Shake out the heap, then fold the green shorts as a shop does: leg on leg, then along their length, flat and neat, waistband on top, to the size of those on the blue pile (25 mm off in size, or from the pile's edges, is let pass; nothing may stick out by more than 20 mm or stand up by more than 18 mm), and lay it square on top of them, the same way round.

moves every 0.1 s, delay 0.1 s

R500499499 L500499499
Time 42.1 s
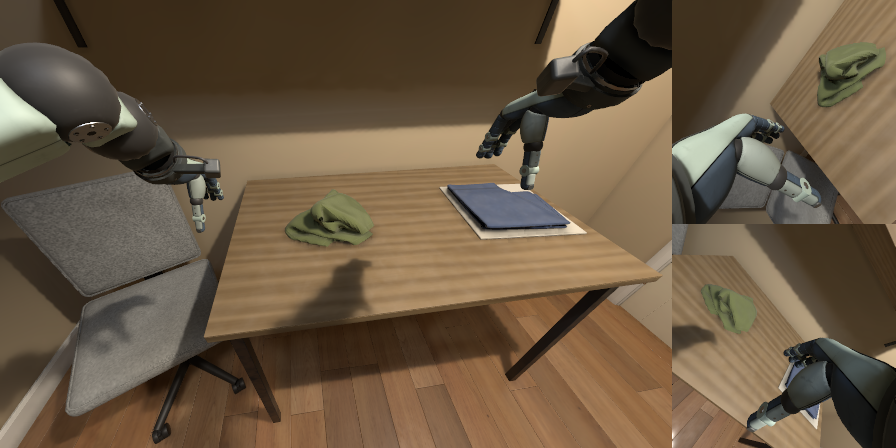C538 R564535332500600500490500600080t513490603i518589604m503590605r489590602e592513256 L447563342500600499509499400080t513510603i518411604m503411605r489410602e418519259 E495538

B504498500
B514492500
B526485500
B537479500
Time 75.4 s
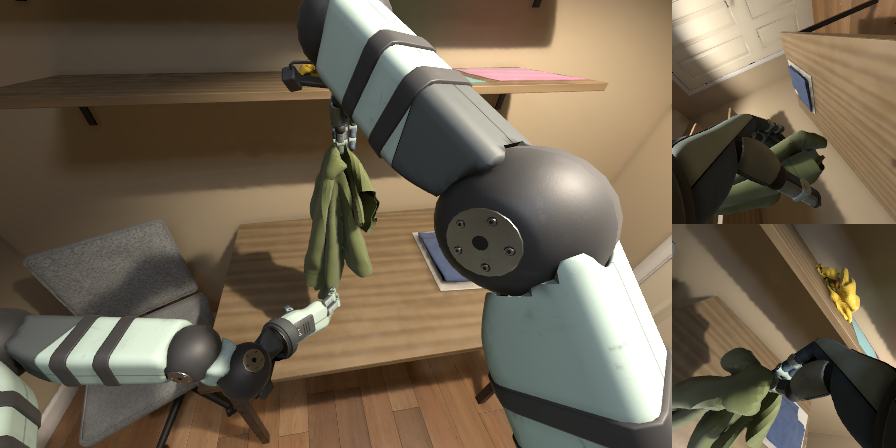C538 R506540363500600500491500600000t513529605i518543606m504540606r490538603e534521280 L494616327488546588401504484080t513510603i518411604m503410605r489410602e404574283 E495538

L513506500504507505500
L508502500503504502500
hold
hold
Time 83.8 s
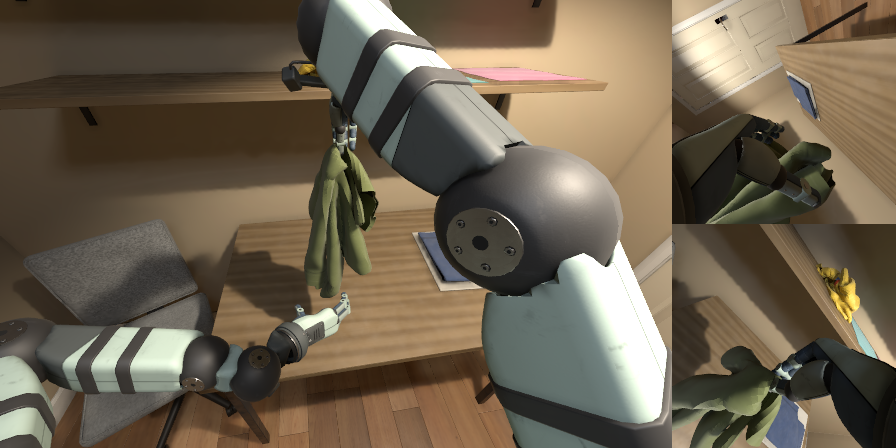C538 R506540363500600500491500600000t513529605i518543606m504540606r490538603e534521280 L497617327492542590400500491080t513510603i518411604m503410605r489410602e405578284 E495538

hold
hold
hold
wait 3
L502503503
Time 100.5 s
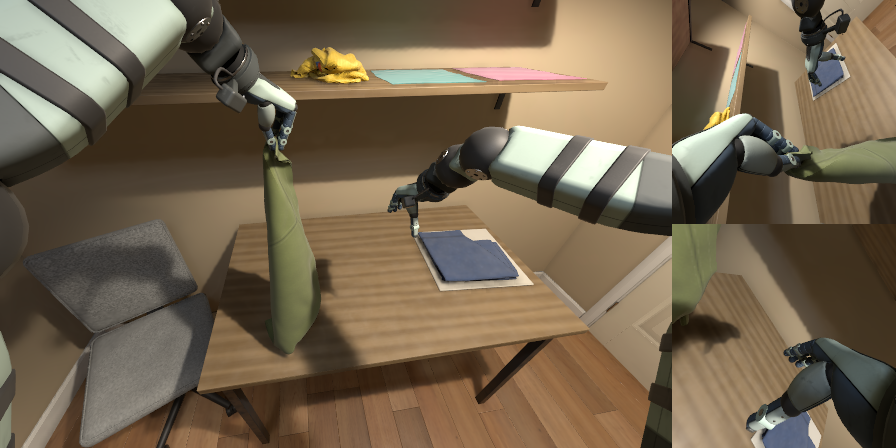C538 R543585366500600500466500594080t513489603i518589604m503590605r490590602e589528284 L479538358483597520424500435000t512469605i518459605m503459606r489462602e450517271 E495538

hold
hold
hold
hold
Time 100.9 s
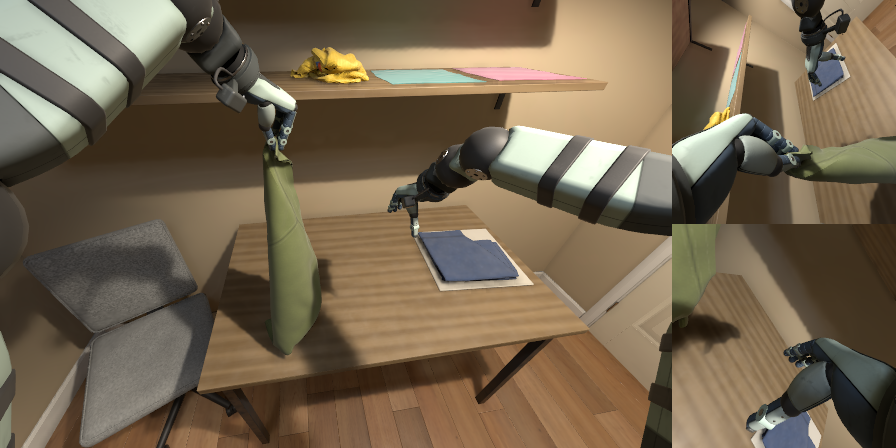C538 R543585366500600500466500594080t513489603i518589604m503590605r490590602e589528284 L479538358483597520424500435000t512469605i518459605m503459606r489462602e450517271 E495538

hold
hold
hold
hold
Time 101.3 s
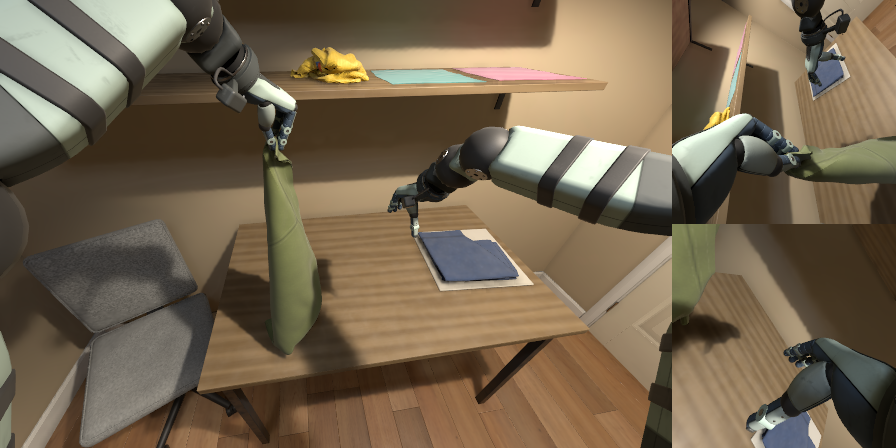C538 R543585366500600500466500594080t513489603i518589604m503590605r490590602e589528284 L479538358483597520424500435000t512469605i518458605m503459606r489462602e450517271 E495538

hold
hold
hold
hold
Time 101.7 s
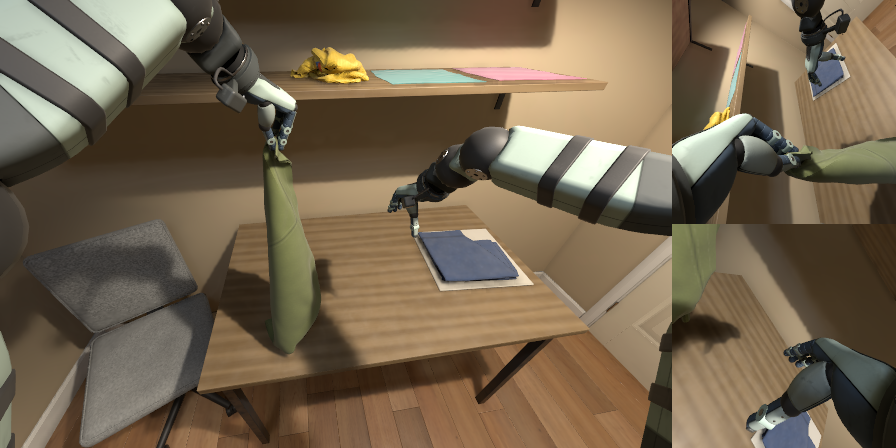C538 R543585366500600500466500594080t513489603i518589604m503590605r490590602e589528284 L479538358483597520424500435000t512469605i518458605m503459606r489462602e450517271 E495538

hold
hold
hold
hold
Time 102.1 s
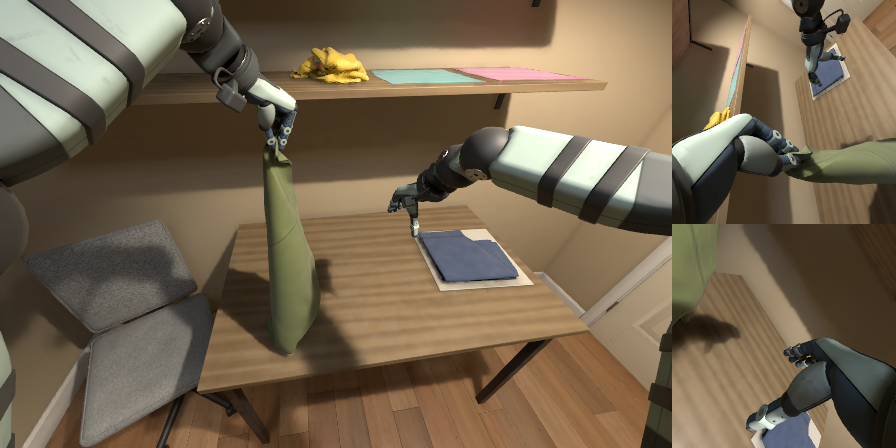C538 R543585366500600500466500594080t513489603i518589604m503590605r490590602e589528284 L479538358483597520424500435000t512469605i518458605m503459606r489462602e450517271 E495538

hold
hold
hold
hold
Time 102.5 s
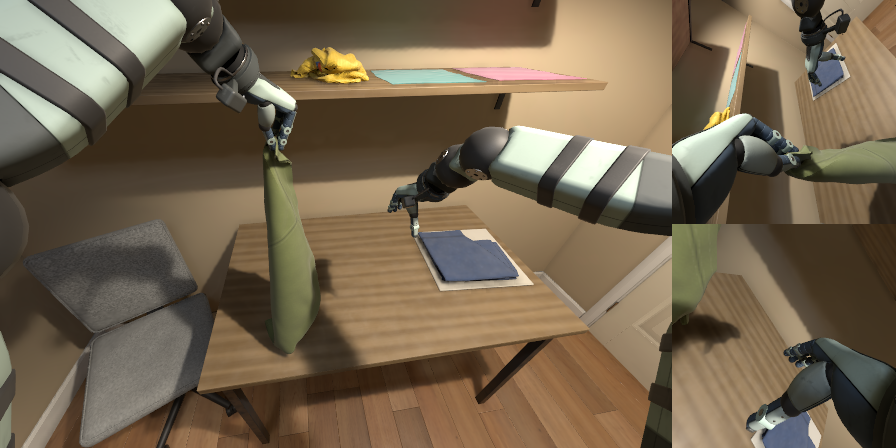C538 R543585366500600500466500594080t513489603i518589604m503590605r490590602e589528284 L479538358483597520424500435000t512469605i518458605m503459606r489462602e450517271 E495538

hold
hold
hold
hold
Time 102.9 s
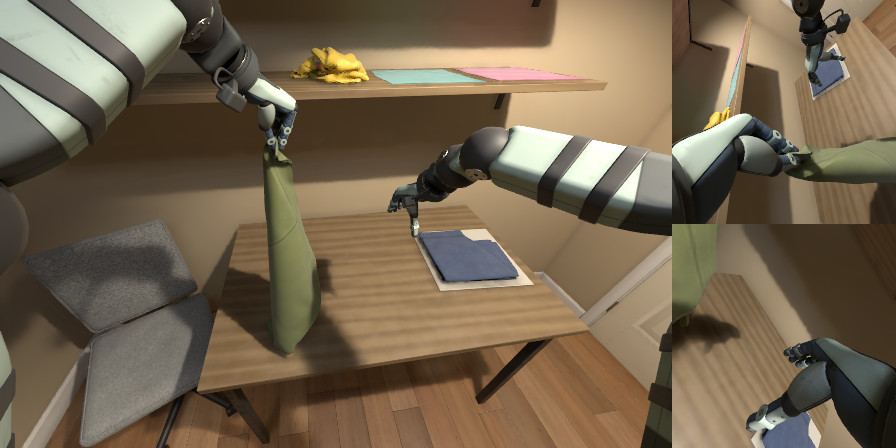C538 R543585366500600500466500594080t513489603i518589604m503590605r490590602e589528284 L479538358483597520424500435000t512469605i518458605m503459606r489462602e450517271 E495538

hold
hold
hold
hold
hold
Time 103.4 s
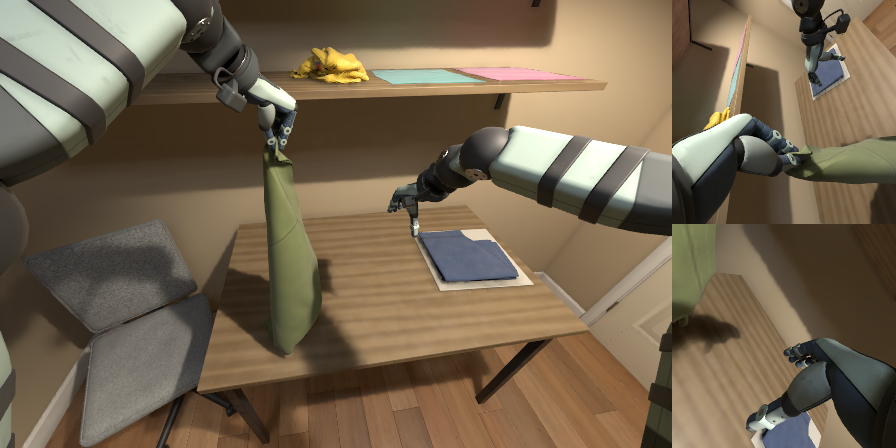C538 R543585366500600500466500594080t513489603i518589604m503590605r490590602e589528284 L479538358483597520424500435000t512469605i518458605m503459606r489462602e450517271 E495538

hold
hold
hold
hold
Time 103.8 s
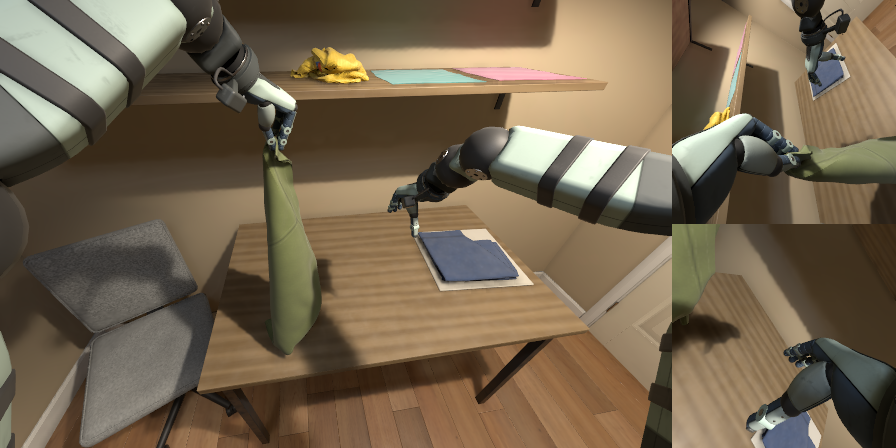C538 R543585366500600500466500594080t513489603i518589604m503590605r490590602e589528284 L479538358483597520424500435000t512469605i518458605m503459606r489462602e450517271 E495538

hold
hold
hold
hold
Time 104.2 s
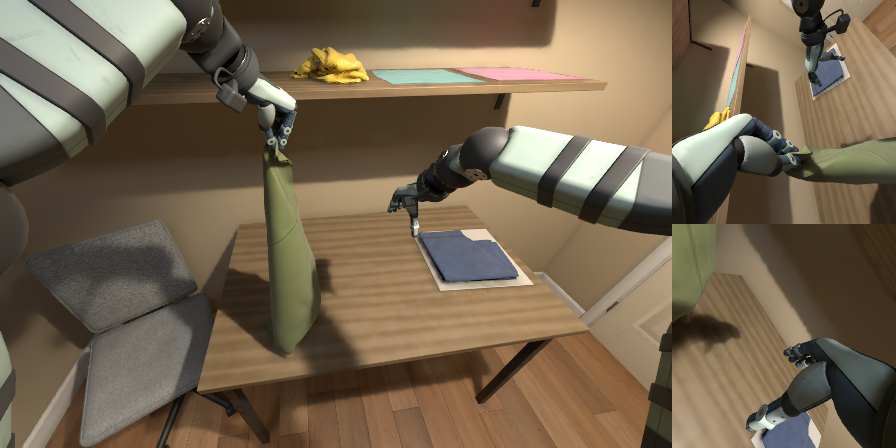C538 R543585366500600500466500594080t513489603i518589604m503590605r490590602e589528284 L479538358483597520424500435000t512469605i518458605m503459606r489462602e450517271 E495538

hold
hold
hold
hold
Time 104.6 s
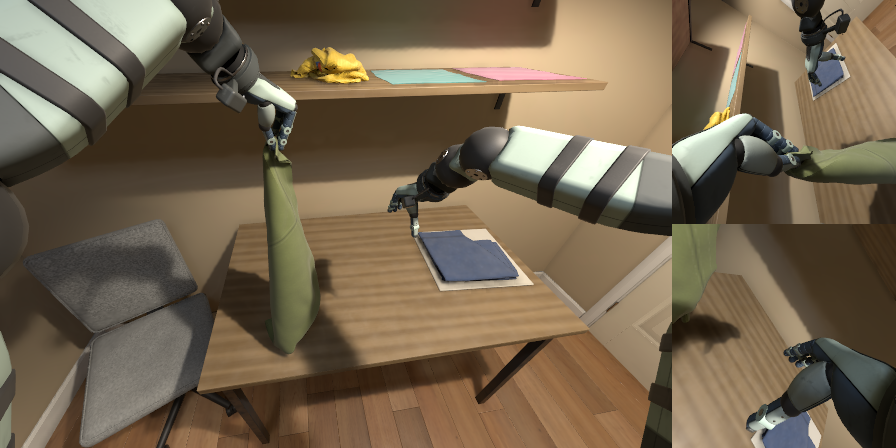C538 R543585366500600500466500594080t513489603i518589604m503590605r490590602e589528284 L479538358483597520424500435000t512469605i518458605m503459606r489462602e450517271 E495538

hold
hold
hold
hold
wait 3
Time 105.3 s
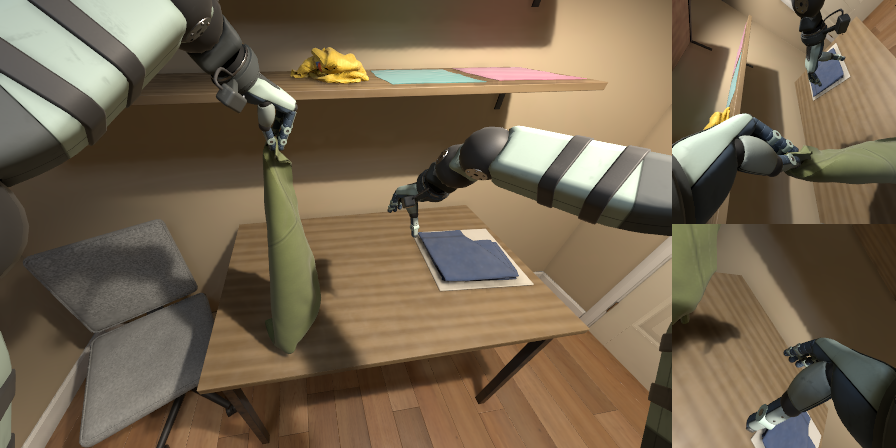C538 R543585366500600500466500594080t513489603i518589604m503590605r490590602e589528284 L479538358483597520424500435000t512469605i518458605m503459606r489462602e450517271 E495538

hold
hold
hold
hold
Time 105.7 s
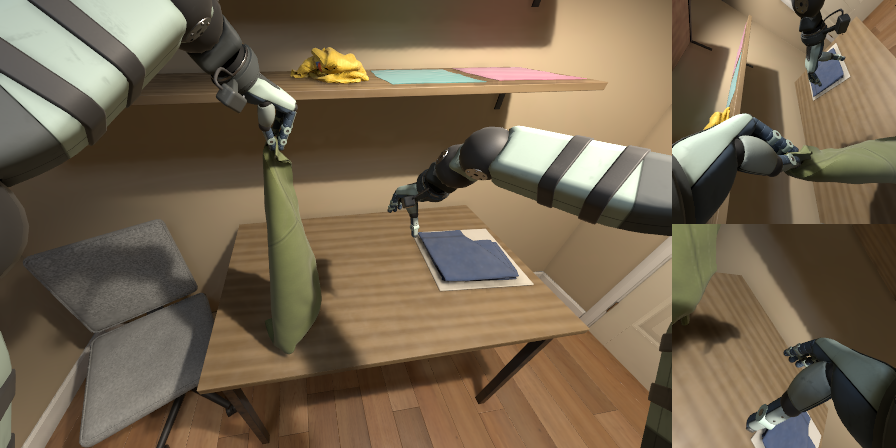C538 R543585366500600500466500594080t513489603i518589604m503590605r490590602e589528284 L479538358483597520424500435000t512469605i518458605m503459606r489462602e450517271 E495538

hold
hold
hold
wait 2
L498495498498498498500
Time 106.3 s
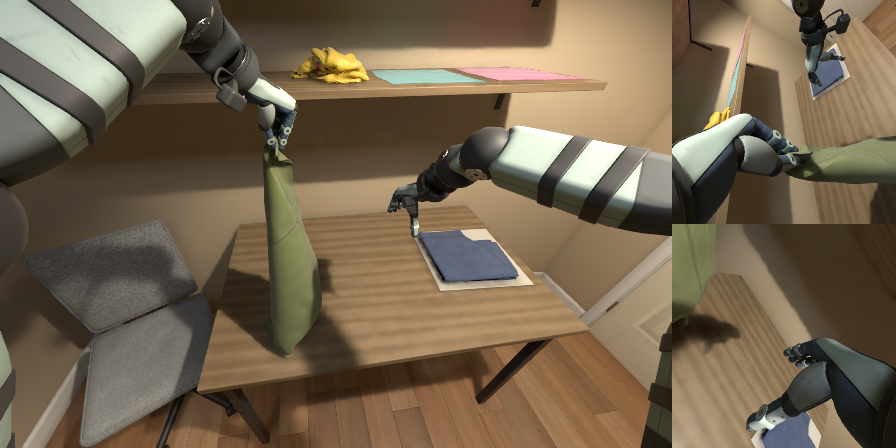C538 R543585366500600500466500594080t513489603i518589604m503590605r490590602e589528284 L479538358483597520424500435000t512469605i518458605m503459606r489462602e450517271 E495538

L497491499496495495500
L496487500495493493500
L494483500494491491500
L494481500493490490500
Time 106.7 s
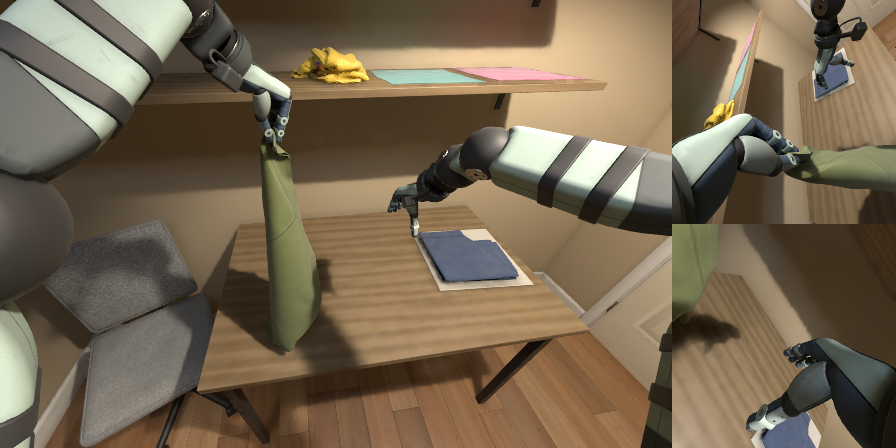C538 R543585366500600500466500594080t513489603i518589604m503590605r490590602e589528284 L478533358492599512431503428000t511469605i518458605m503459606r489462602e456519275 E495538

L494482499493490490500
L494483499493490490500
L493484499493490490500
L493487499493491490500
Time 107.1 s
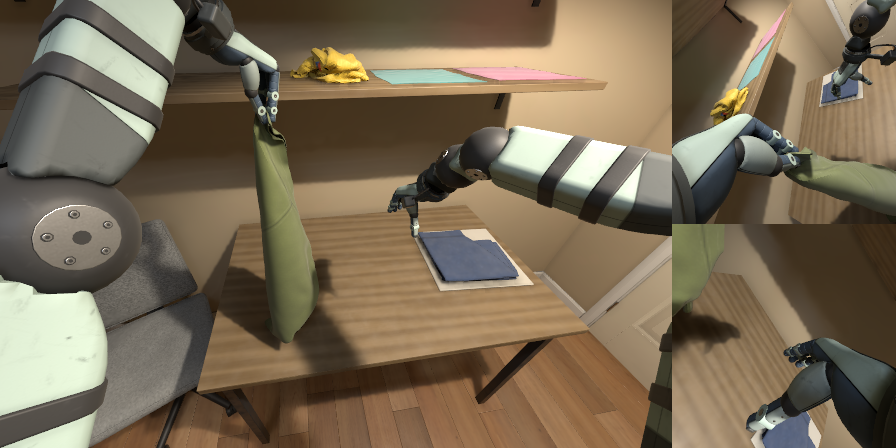C538 R543585366500600500466500594080t513489603i518589604m503590605r490590602e589528284 L476525359506600500443504418000t511469605i518458605m503459606r489462602e457526281 E495538

L494491498495493492500e485509508
L496496496e491506505
Le497504503
hold
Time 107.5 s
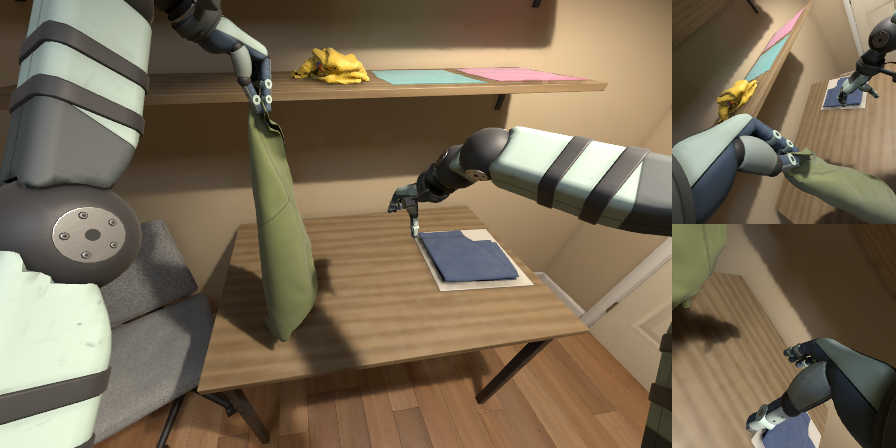C538 R543586366500600500466500594080t513489603i518589604m503590605r490590602e589528284 L475523359513599496449504414000t511469605i518458605m503459606r489462602e454529284 E495538

hold
hold
hold
hold
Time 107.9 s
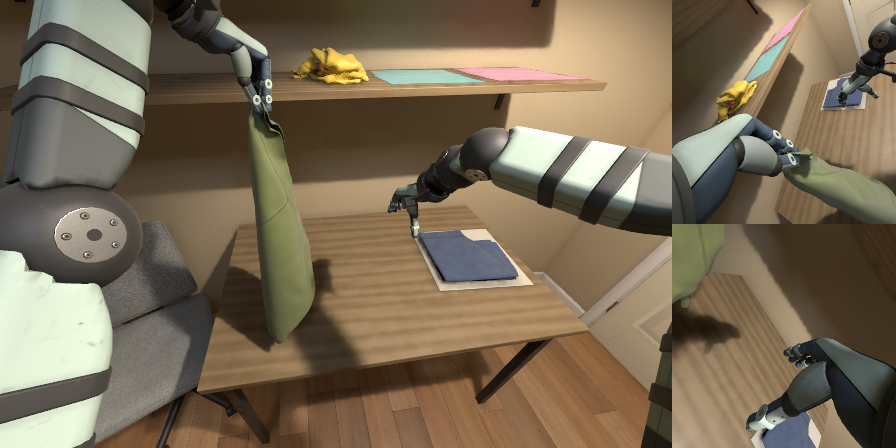C538 R543586366500600500466500594080t513489603i518589604m503590605r490590602e589528284 L475523359513599497449504414000t511469605i518459605m503459606r489462602e454529284 E495538

hold
hold
hold
hold
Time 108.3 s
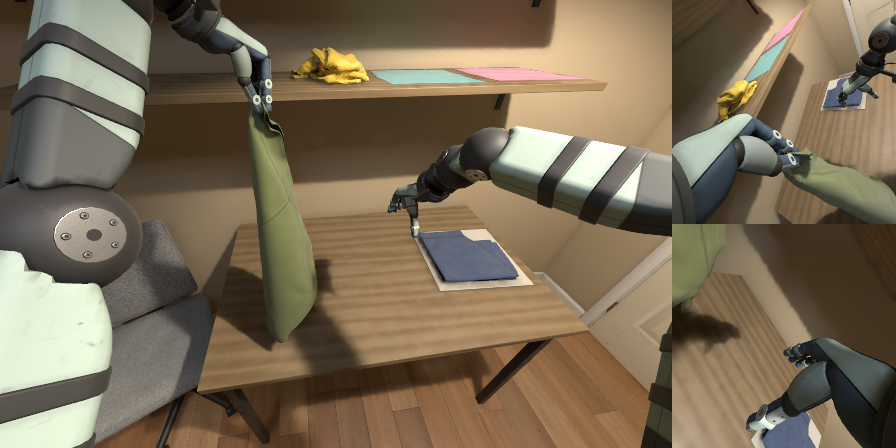C538 R543586366500600500466500594080t513489603i518589604m503590605r490590602e589528284 L475523359513599497449504414000t511469605i518459605m503459606r489462602e454529284 E495538

hold
hold
hold
hold
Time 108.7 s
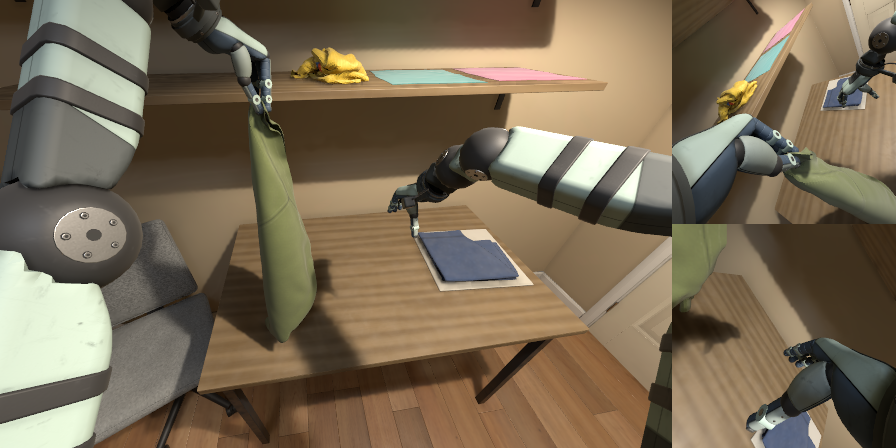C538 R543586366500600500466500594080t513489603i518589604m503590605r490590602e589528284 L475523359513599497449504414000t511469605i518459605m503459606r489462602e454529284 E495538

hold
hold
hold
hold
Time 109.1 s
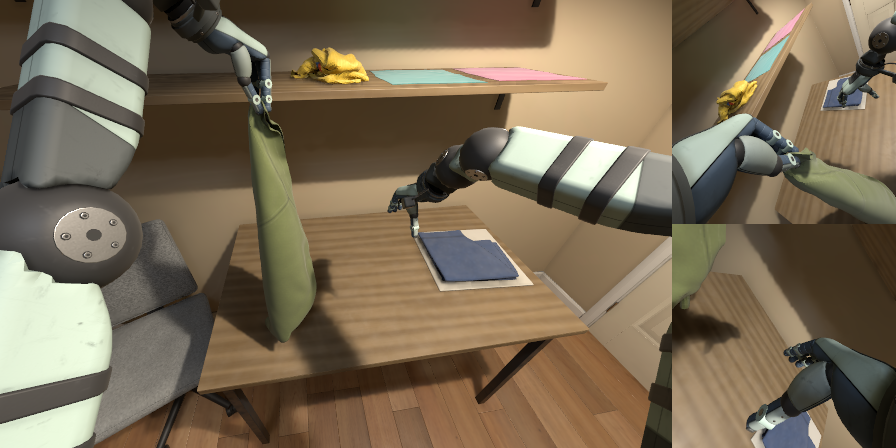C538 R543586366500600500466500594080t513489603i518589604m503590605r490590602e589528284 L475523359513599497449504414000t511469605i518459605m503459606r489462602e454529284 E495538

hold
hold
hold
hold
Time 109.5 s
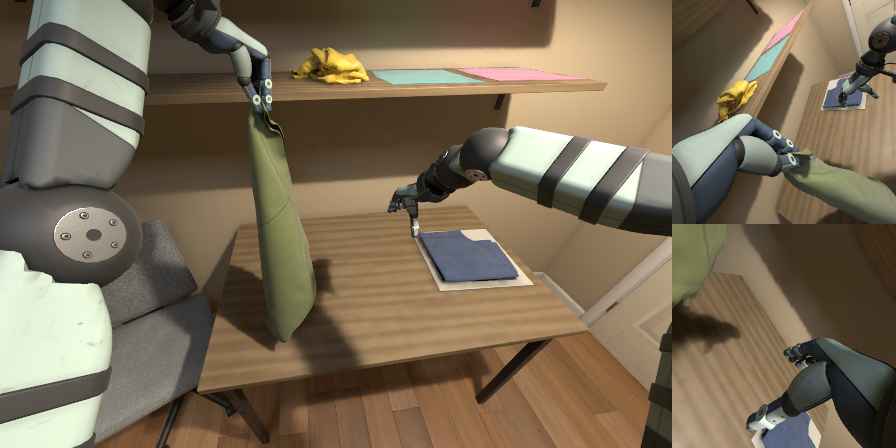C538 R543586366500600500466500594080t513489603i518589604m503590605r490590602e589528284 L475523359513599497449504414000t511469605i518459605m503459606r489462602e454529284 E495538

hold
hold
hold
hold
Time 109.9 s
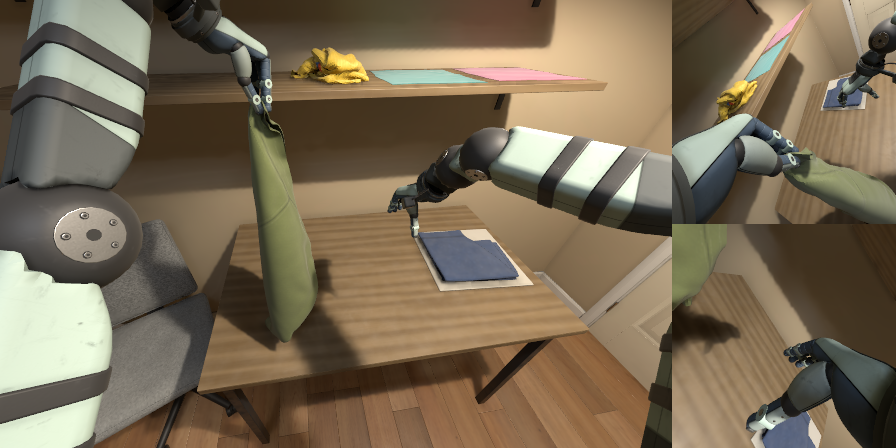C538 R543586366500600500466500594080t513489603i518589604m503590605r490590602e589528284 L475523359513599497449504414000t511469605i518459605m503459606r489462602e454529284 E495538

hold
hold
hold
hold
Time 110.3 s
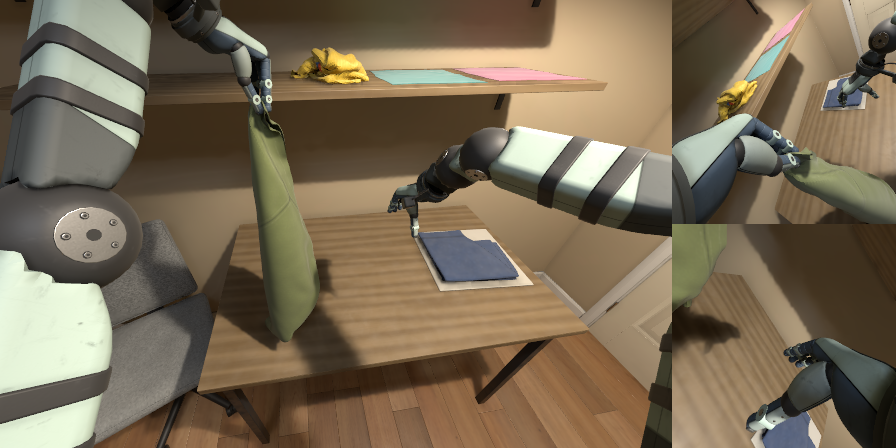C538 R543586366500600500466500594080t513489603i518589604m503590605r490590602e589528284 L475523359513599497449504414000t511469605i518459605m503459606r489462602e454529284 E495538

hold
hold
hold
hold
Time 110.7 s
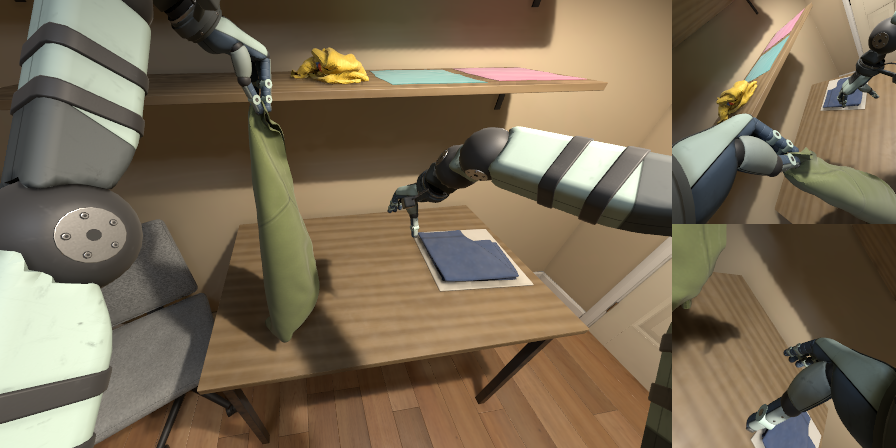C538 R543586366500600500466500594080t513489603i518589604m503590605r490590602e589528284 L475523359513599497449504414000t511469605i518459605m503459606r489462602e454529284 E495538

hold
hold
hold
hold
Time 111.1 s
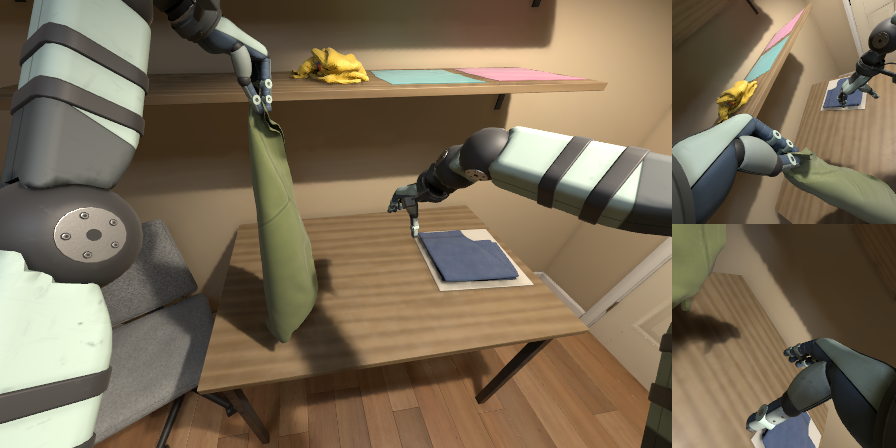C538 R543586366500600500466500594080t513489603i518589604m503590605r490590602e589528284 L475523359513599497449504414000t511469605i518459605m503459606r489462602e454529284 E495538

hold
hold
hold
hold
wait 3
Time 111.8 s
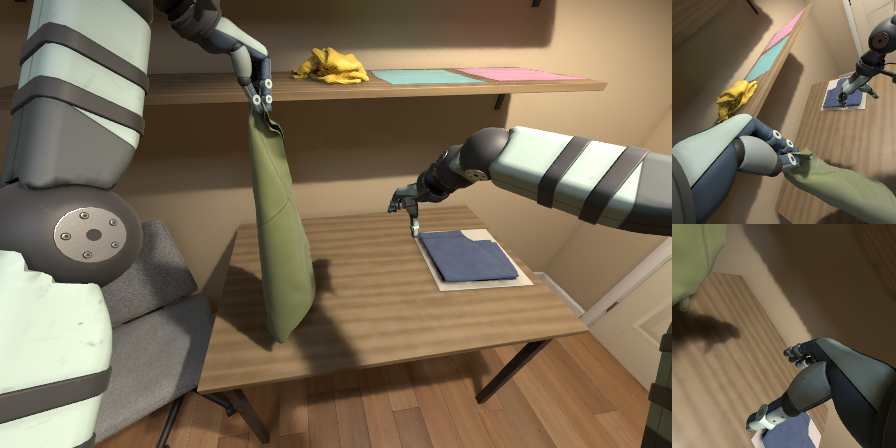C538 R543586366500600500466500594080t513489603i518589604m503590605r490590602e589528284 L475523359513599497449504414000t511469605i518459605m503459606r489462602e454529284 E495538

hold
hold
hold
hold
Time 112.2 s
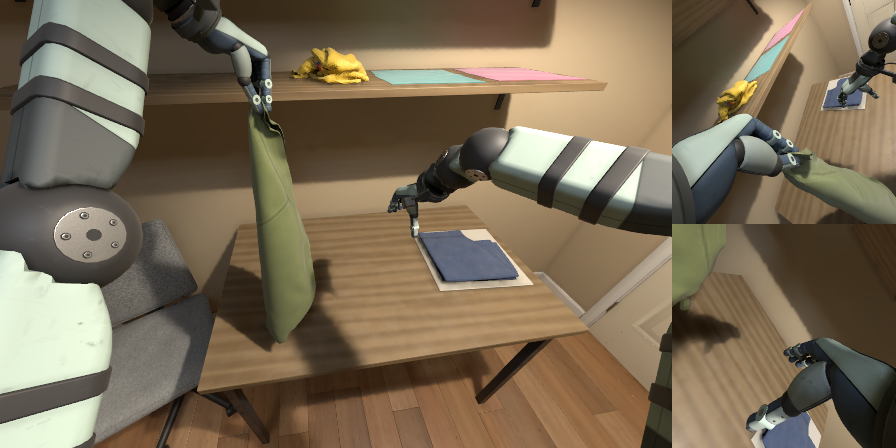C538 R543586366500600500466500594080t513489603i518589604m503590605r490590602e589528284 L475523359513599497449504414000t511469605i518459605m503459606r489462602e454529284 E495538

hold
hold
hold
hold
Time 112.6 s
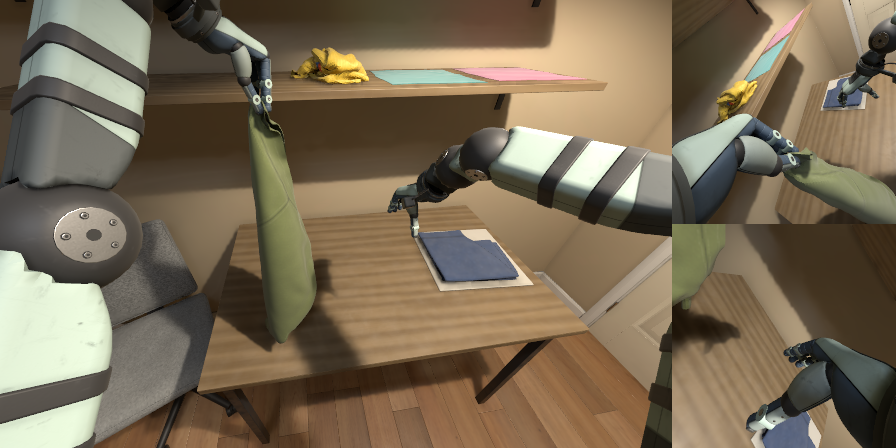C538 R543586366500600500466500594080t513489603i518589604m503590605r490590602e589528284 L475523359513599497449504414000t511469605i518459605m503459606r489462602e454529284 E495538

hold
hold
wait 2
L499500497499498498500e494495494
L498500497497495495500e489489489
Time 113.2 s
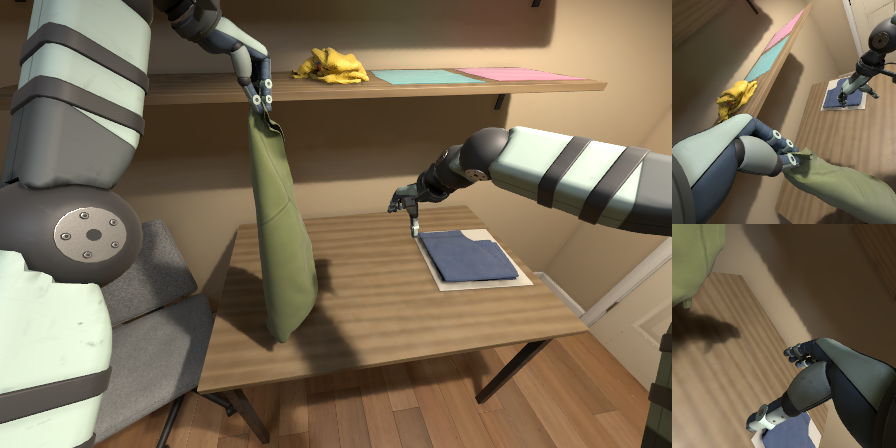C538 R543586366500600500466500594080t513489603i518589604m503590605r490590602e589528284 L475523359514599496449504414000t511469605i518458605m503459606r489462602e453527283 E495538

L497500496496493491500e488489488
L496499496495492489500e489493491
L496499497495491489500e490496494
L496498498495491489500e491498496
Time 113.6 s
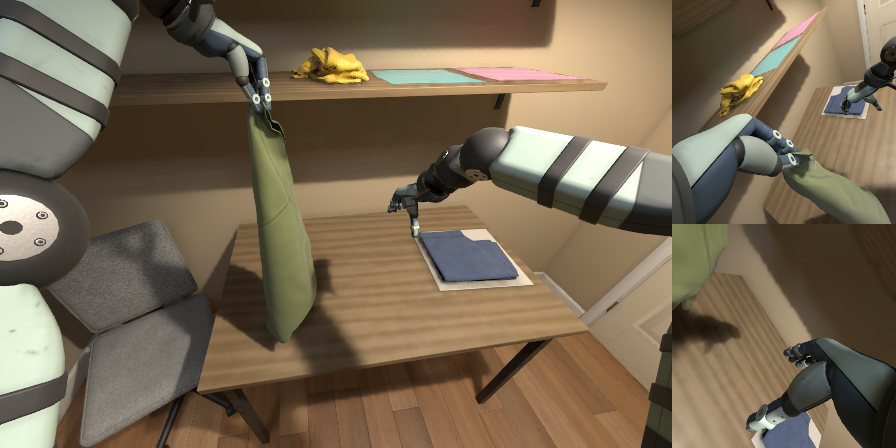C538 R543586366500600500466500594080t513489603i518589604m503590605r490590602e589528284 L475523359528596492460504409000t511469605i518458605m503458606r489462602e447522278 E495538

L496498498495491489500e491499497
L496498498495491488500e490499497
L495497498495491488500
R500498498501499500500 L495497498495490489500
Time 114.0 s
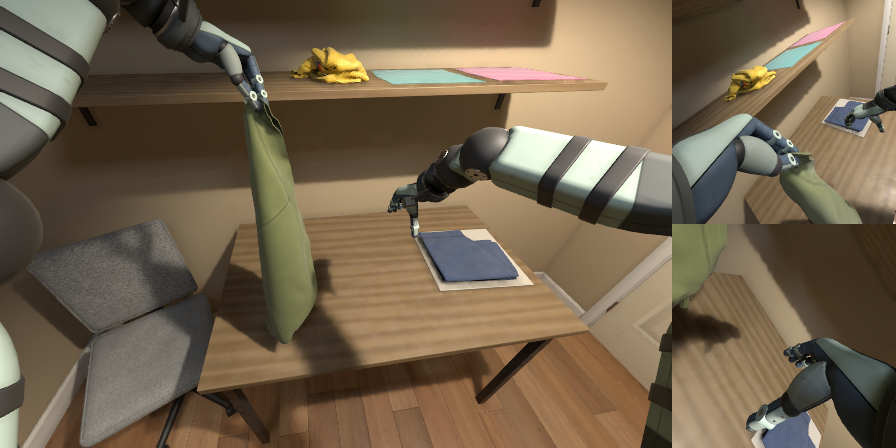C538 R543586366500600500466500594080t513489603i518589604m503590605r490590602e589528284 L474522359546588490474503404000t511469605i518458605m503458606r489462602e442521275 E495538

L496497498496490489500
R500499498500500500500 L496497497498490488500
L495496497500490488500
L495495497501489489500
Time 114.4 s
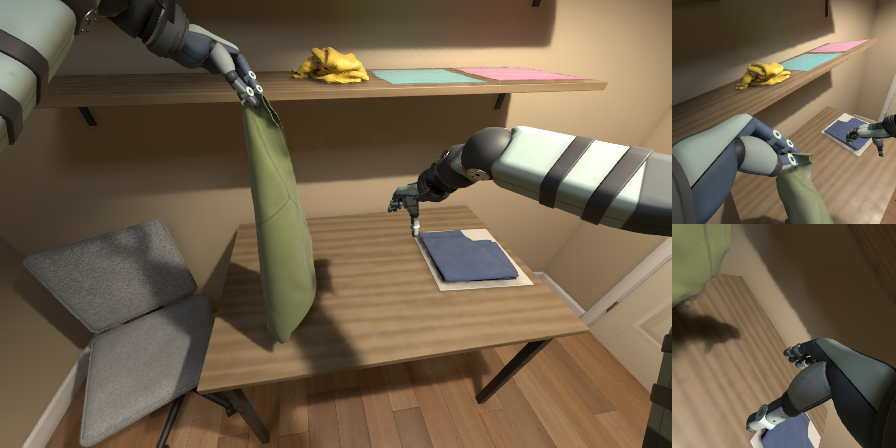C538 R543585366500600500465500594080t513489603i518589604m503590605r490590602e589528283 L473520359562578494489501401000t511469605i518459605m503458606r489462602e434518270 E495538

L495494498501489489500
L495493498501489489500
L495493498501489489500
L495493498501490489500
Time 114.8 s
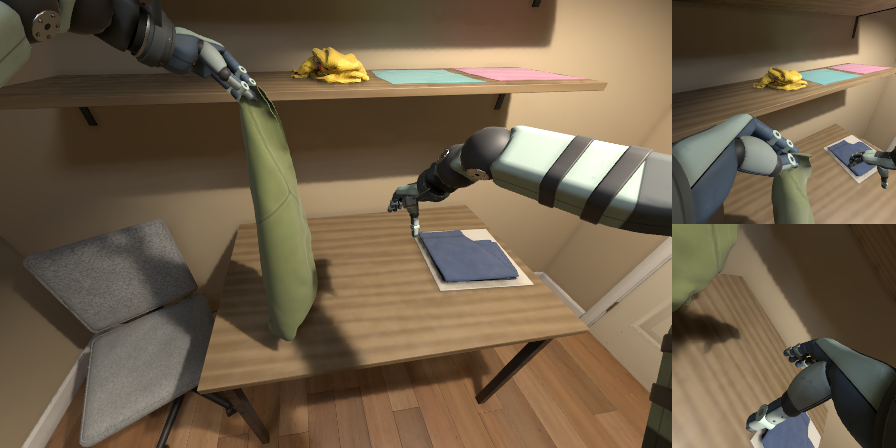C538 R543585366500600500465500594080t513489603i518589604m503590605r490590602e589528284 L471518360574567507507503400000t511469605i518459605m503458606r489462602e425518264 E495538

L495492498501490489500
L495491498501489488500
L495491498501489488500
L495491499501489489500
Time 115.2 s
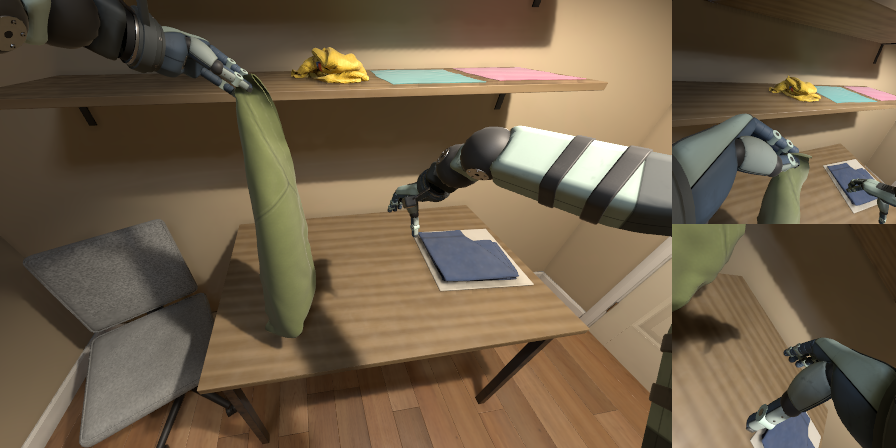C538 R543585366500600500465500594080t513489603i518589604m503590605r490590602e589528284 L469514360583552521523502403000t510469605i518459605m503458606r489461602e418520261 E495538

L496492499501491491500
L498493498501494494500
hold
L500498498500499499500
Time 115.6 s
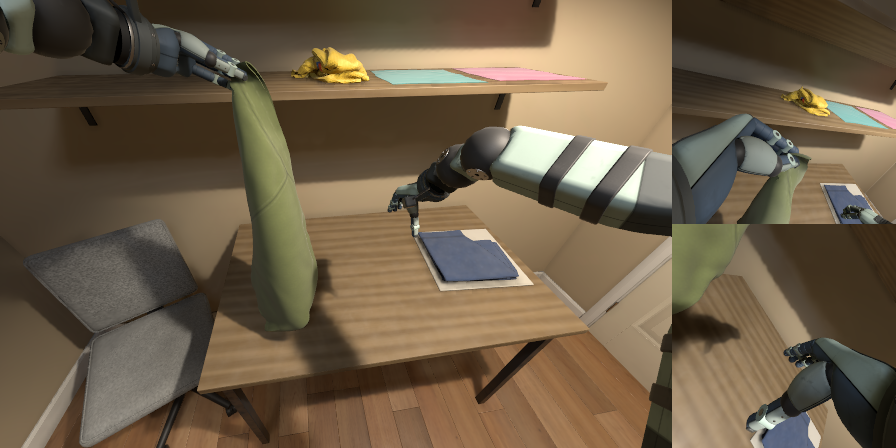C538 R543585366500600500465500594080t513489603i518589604m503590605r490590602e589528284 L468511361585542531535500406000t510468605i518459605m503458606r489461602e416520259 E495538

hold
hold
hold
hold
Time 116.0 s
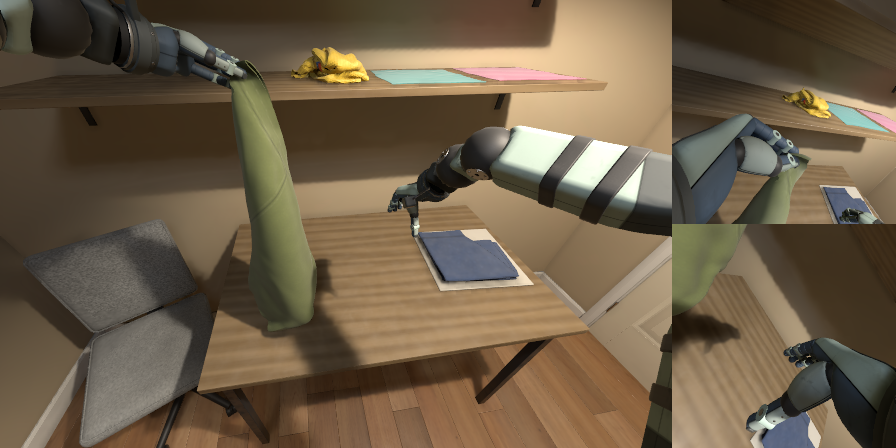C538 R543585366500600500465500594080t513489603i518589604m503590605r490590602e589528284 L468511361585542532535499406000t510468605i518459605m503458606r489461602e416520259 E495538

L499499498
hold
hold
hold
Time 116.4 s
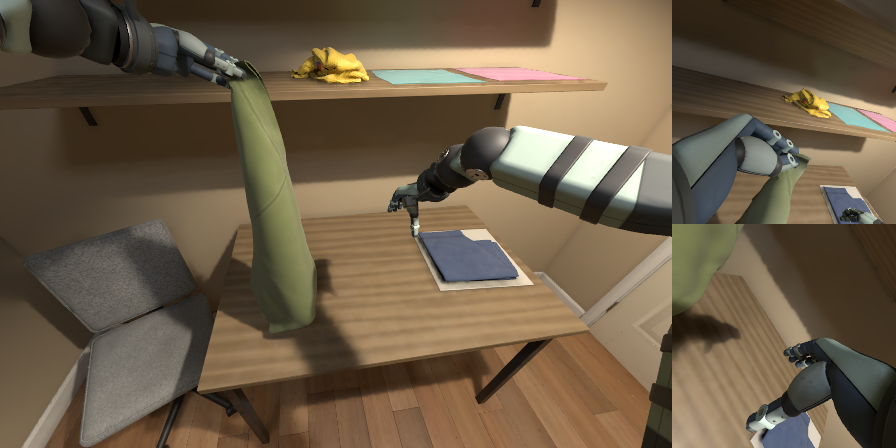C538 R543585366500600500465500594080t513489603i518589604m503590605r490590602e589528284 L467511361585542532535499406000t510468605i518459605m503458606r489461602e415520259 E495538

hold
hold
hold
hold
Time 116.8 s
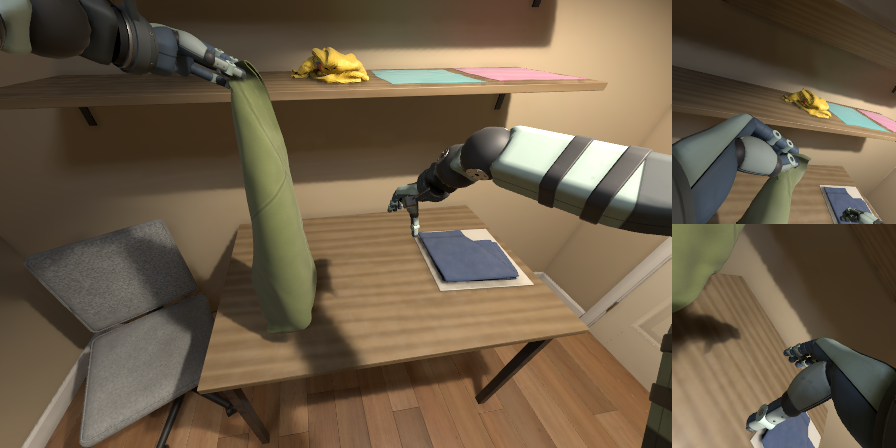C538 R543585366500600500465500594080t513489603i518589604m503590605r490590602e589528284 L467511361585542532535499406000t510468605i518459605m503458606r489461602e415520259 E495538

hold
hold
hold
hold
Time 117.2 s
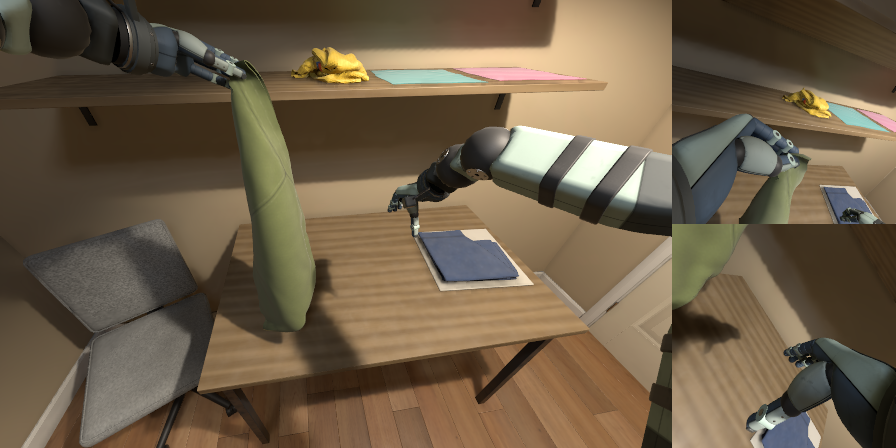C538 R543585366500600500465500594080t513489603i518589604m503590605r490590602e589528284 L467511361585542532535499406000t510468605i518459605m503458606r489461602e415520259 E495538

hold
hold
L500499498
hold
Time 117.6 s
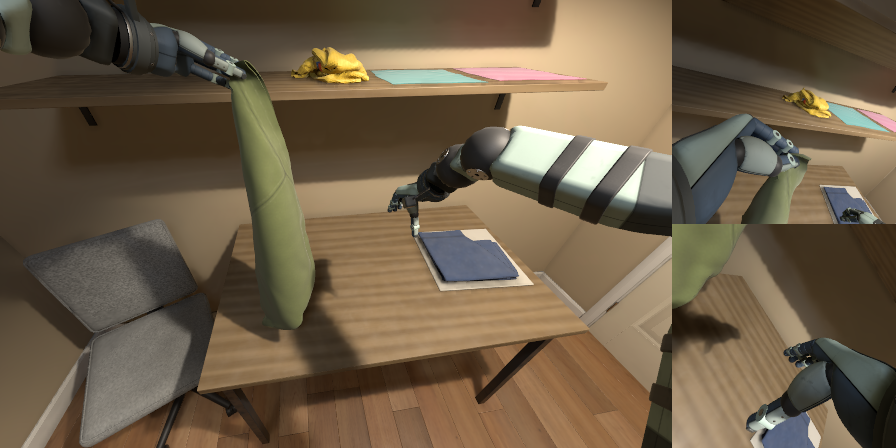C538 R543585366500600500465500594080t513489603i518589604m503590605r490590602e589528284 L468511361585542532535499406000t510468605i518459605m503458606r489461602e415520259 E495538

hold
hold
hold
hold
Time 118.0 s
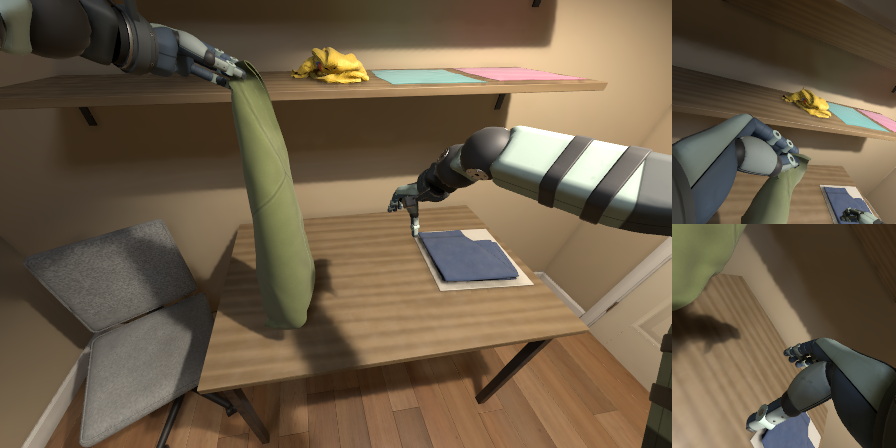C538 R543585366500600500465500594080t513489603i518589604m503590605r490590602e589528284 L468511361585542532535499406000t510468605i518459605m503458606r489461602e415520259 E495538

hold
hold
hold
hold
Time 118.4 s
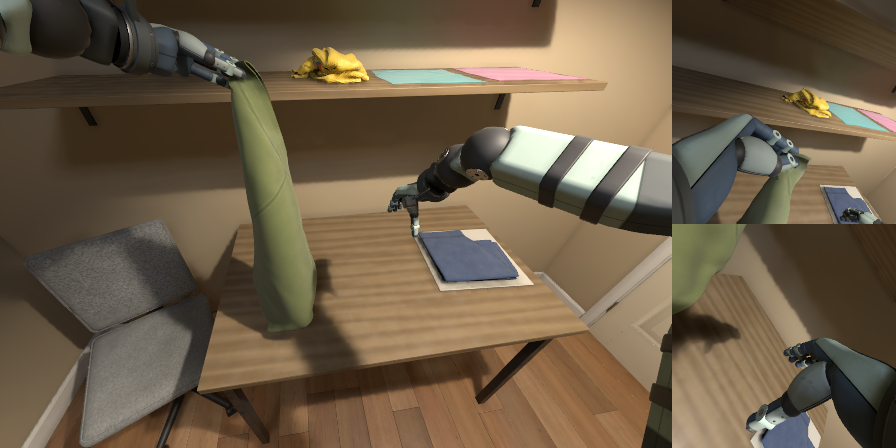C538 R543585366500600500465500594080t513489603i518589604m503590605r490590602e589528284 L467511361585542532535499406000t510468605i518459605m503458606r489461602e415520259 E495538

hold
hold
hold
hold
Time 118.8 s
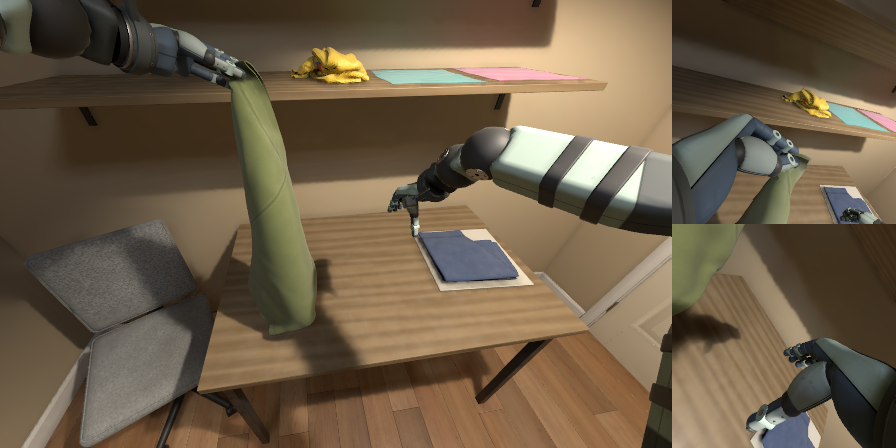C538 R543585366500600500465500594080t513489603i518589604m503590605r490590602e589528284 L467511361585542532535499406000t510468605i518459605m503458606r489461602e415520259 E495538

hold
hold
hold
hold
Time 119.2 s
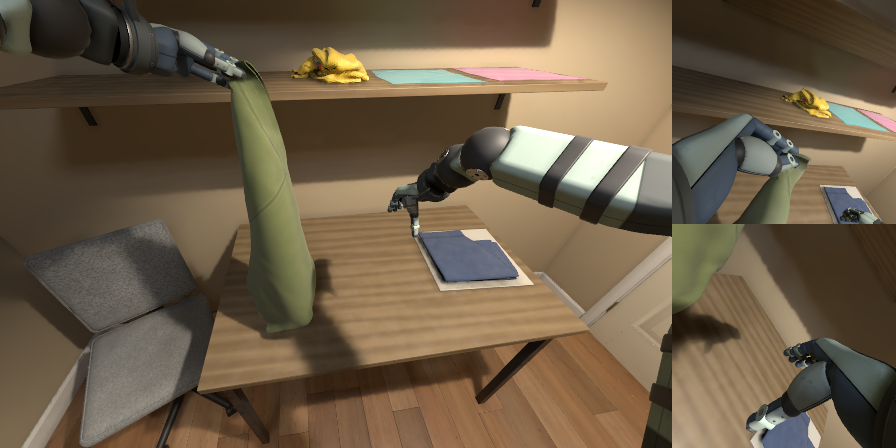C538 R543585366500600500465500594080t513489603i518589604m503590605r490590602e589528284 L467511361585542532535499406000t510468605i518459605m503458606r489461602e415520259 E495538

hold
hold
hold
hold
